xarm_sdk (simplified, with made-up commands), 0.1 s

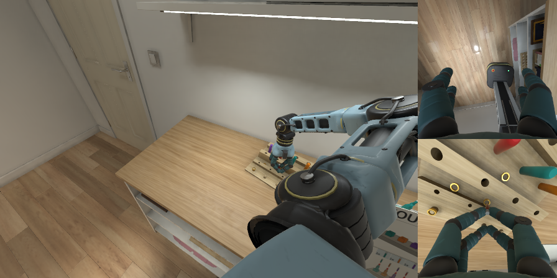R 200 -609 61, -19 5 -98, -84 -53 13, 1, tips 19 -8 130, 19 9 130, -19 5 130, -19 -5 130. L 509 213 341, 0 0 -100, 0 -100 0, 112, tips 19 66 131, 19 -66 131, -19 -66 131, -19 66 131. Base. Head -46 41. Camera 111 -62 633, 52 -54 -66, -72 -70 0
right.set_servo_cartesian([200.3, -609.2, 60.7, 172.2, 8.2, -59.0])
right.set_gripper_position(9)
right.move_thumb(18.6, -8.4, 130.0)
right.move_index(18.6, 9.0, 130.1)
right.move_middle(-18.6, 5.2, 129.9)
right.move_ring(-18.6, -5.4, 130.0)
left.set_servo_cartesian([508.6, 212.9, 340.7, -179.9, 0.1, 0.0])
left.set_gripper_position(850)
left.move_thumb(18.6, 66.1, 131.0)
left.move_index(18.6, -66.1, 131.0)
left.move_middle(-18.6, -66.1, 131.0)
left.move_ring(-18.6, 66.1, 131.0)
base.move(0.0, 0.0, 0.0)
head.move(-45.8, 41.3)

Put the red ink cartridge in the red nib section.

right.set_servo_cartesian([201.3, -610.0, 70.8, 172.3, 7.8, -63.0])
right.set_gripper_position(0)
right.move_thumb(18.6, 2.2, 125.0)
right.move_index(18.6, -9.1, 120.9)
right.move_middle(-18.6, -12.7, 120.4)
right.move_ring(-18.6, 12.4, 120.1)
left.set_servo_cartesian([508.8, 212.8, 340.6, -180.0, 0.2, 0.0])
head.move(-45.7, 41.3)
